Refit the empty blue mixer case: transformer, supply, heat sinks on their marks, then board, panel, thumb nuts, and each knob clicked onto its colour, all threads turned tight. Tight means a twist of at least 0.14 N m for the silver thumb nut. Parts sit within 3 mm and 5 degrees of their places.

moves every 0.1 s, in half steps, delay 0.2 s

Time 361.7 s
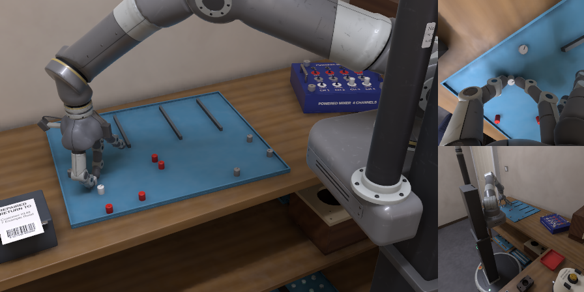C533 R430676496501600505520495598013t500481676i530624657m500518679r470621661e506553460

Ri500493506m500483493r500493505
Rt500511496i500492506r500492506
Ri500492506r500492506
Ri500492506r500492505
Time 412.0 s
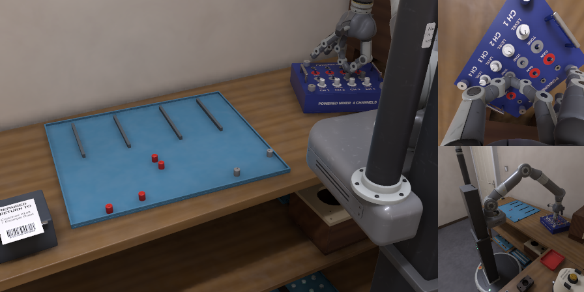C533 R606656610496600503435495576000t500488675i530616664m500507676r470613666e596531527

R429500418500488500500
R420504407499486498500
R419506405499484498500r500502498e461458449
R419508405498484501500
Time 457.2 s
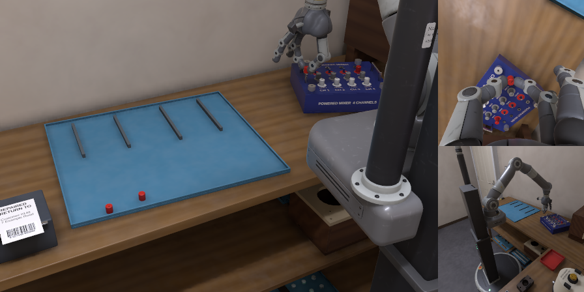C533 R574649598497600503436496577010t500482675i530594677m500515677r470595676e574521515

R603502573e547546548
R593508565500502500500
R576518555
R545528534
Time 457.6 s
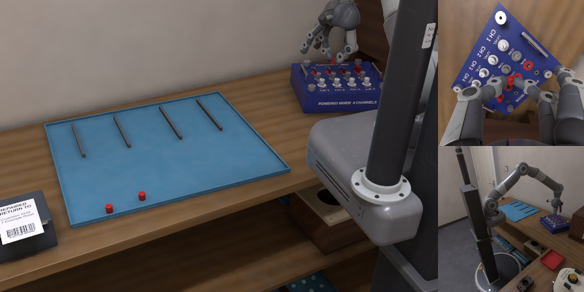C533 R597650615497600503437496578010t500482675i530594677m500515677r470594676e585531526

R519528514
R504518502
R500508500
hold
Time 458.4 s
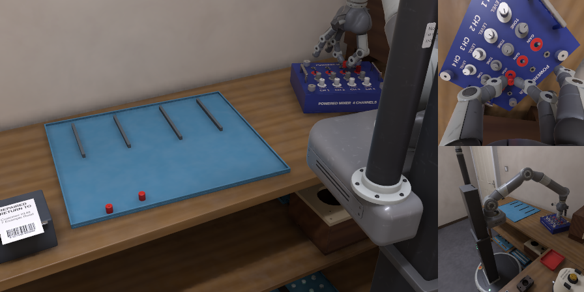C533 R605656621497600503438496578010t500482675i530594677m500515677r470594676e591540533

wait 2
R500508500
R500514500
R500516500
R500512500501500502500
hold
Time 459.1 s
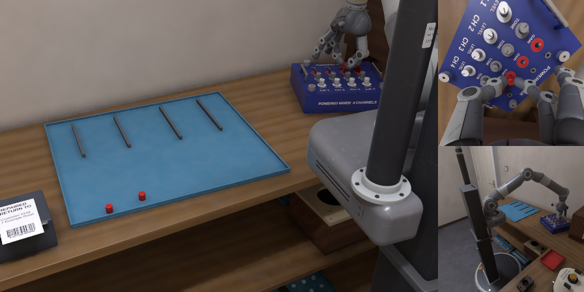C533 R605658621497600503438496578010t500482675i530594677m500515677r470594676e591541533

R499502498
hold
R500500500
Rt500507498m500488496
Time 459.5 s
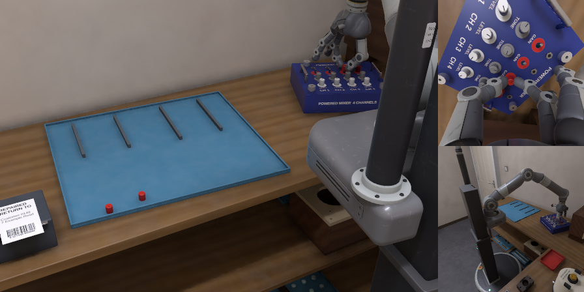C533 R605659621497600504438495578010t500482675i530594677m500515677r470594676e592542534

R500500500t500502499m500496498
R500502500t500499500m500501500
R500504500t500498500m500502500
R500502500t500497500m500503500
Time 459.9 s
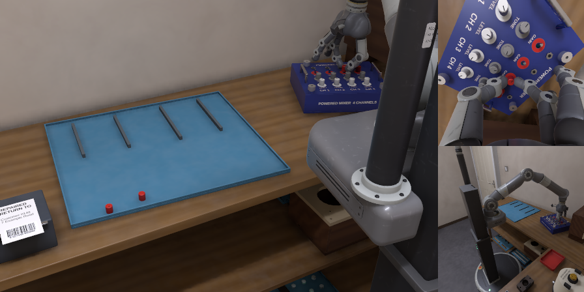C533 R605659621497600504438495578011t500481675i530594677m500516677r470594676e592542534

R500492500
R500484500t500500499m500499500
R502480499t500501500i500515492m500501500r500514492
R500480500t500500501i500517491r500520489
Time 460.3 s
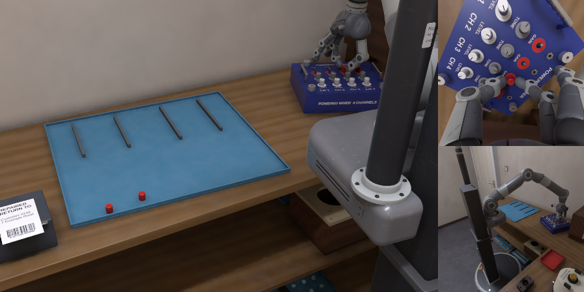C533 R605659621497600504438495578017t500479675i530594677m500519677r470594676e592542534

R500486500t500499501i500517490r500520488
Ri500514490m500501501r500516489
Rt500499500i500511491r500511491
Rt500504500i500510491m500497500r500508493
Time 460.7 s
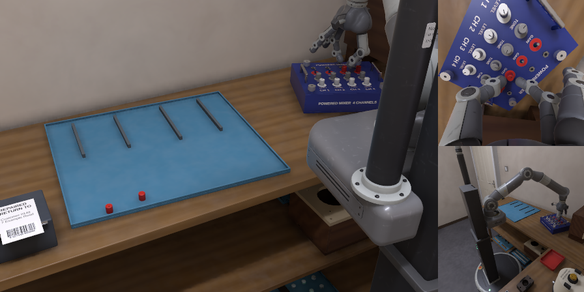C533 R605655621497600504438495578018t500478676i530611668m500520677r470612666e592540533

Rt500505500m500495500
Rm500495500
Rt500505500i500502499m500495500
Rt500505500m500495500
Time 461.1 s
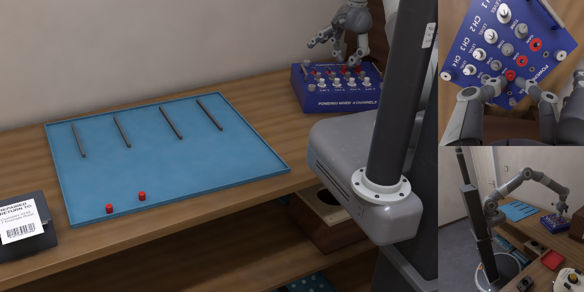C533 R605655621497600504438495578014t500481676i530623658m500518678r470624657e592540533

Rt500505500m500495500
Rt500505500m500495500
Rt500505500m500495500
Rt500503499m500494498r500499501
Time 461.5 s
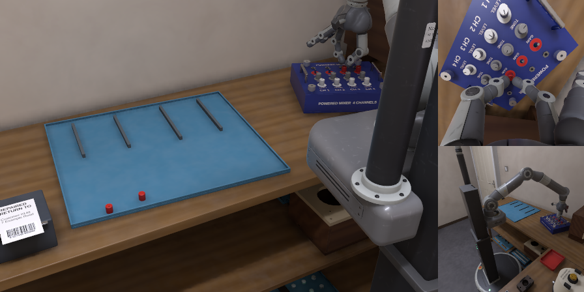C533 R605655621497600504438495578003t500486676i530625656m500512678r470625657e592540533

R500502500t500513494i500497503m500479490r500497503
R500506500t500509496i500491508m500485493r500493506
R500514500t500503499i500491508m500495498r500492506
R500520500t500502499i500491507m500497498r500492506
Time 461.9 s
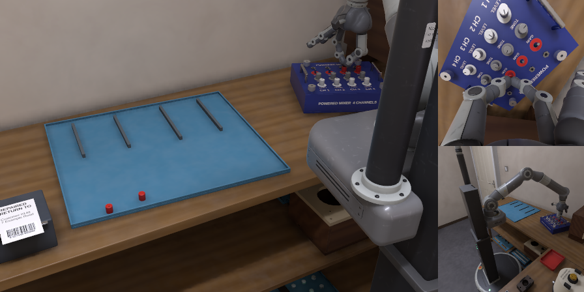C533 R605656621497600504438495578000t500490675i530623658m500507678r470623658e592540533

R501530497t500502499i500496503m500497499r500492506
R501538497t500507497i500501499m500490496r500495504
R501538497t500519490m500473486r500495504
Rt500530483i500502498m500459474r500493504
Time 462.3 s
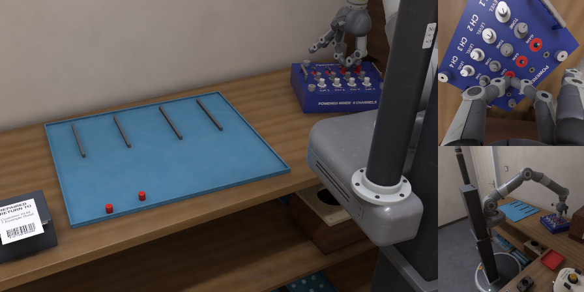C533 R605657621497600505438494578000t500488675i530611668m500507676r470613666e592541533

Rt500531482i500499500m500457472r500492505
R502536496t500530483i500499501r500492505
R502532496t500529484i500503498m500458473r500493504
R502516496t500521489i500505496m500468482r500502499
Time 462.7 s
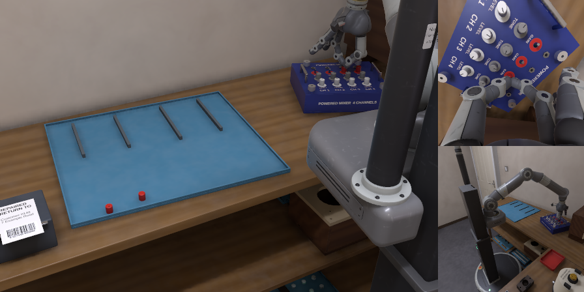C533 R605657621497600505438494578000t500491674i530607671m500507675r470605671e592541533

R501496494t500504497i500512490m500490496r500515490
R492476488t500486501i500512491m500514502r500520486
R478462479499498498500t500485501m500516502r500516489
R451470453500494500500t500487502r500511492
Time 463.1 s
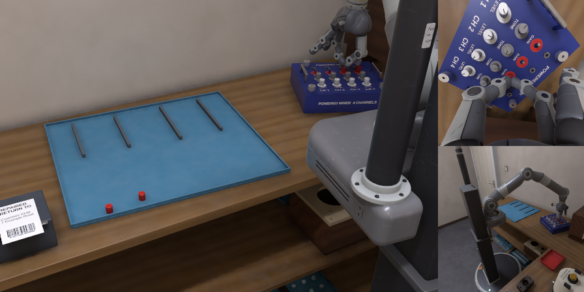C533 R605656620497600504438495578000t500489674i530611668m500507676r470610668e592540533

R427492429500490500500t500493501i500505496
R414502416499488498500i500505495
R408504411499486498500r500501499e453450449
R406504409500486500500i500505496e455454448
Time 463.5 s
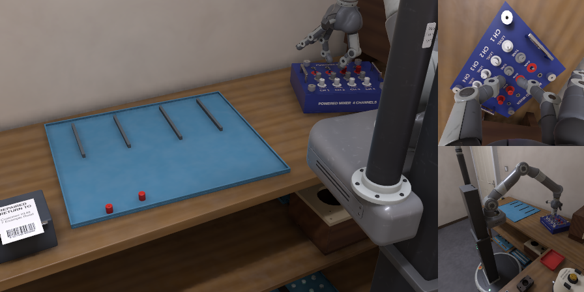C533 R593652609497600504433495574024t500476676i530621661m500523678r470624658e587530525

R409504409498488501500i500503497
R409506409497488499500i500504496
R408506411497486499500
R406506412498486501500
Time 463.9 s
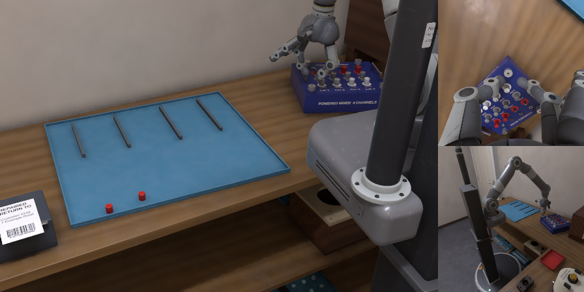C533 R572653588496600504426495567025t500475676i530623658m500523678r470623658e578519513

R408504411498488501500
R408504411500488500500
R408506411500486500500
R406506409498486501500
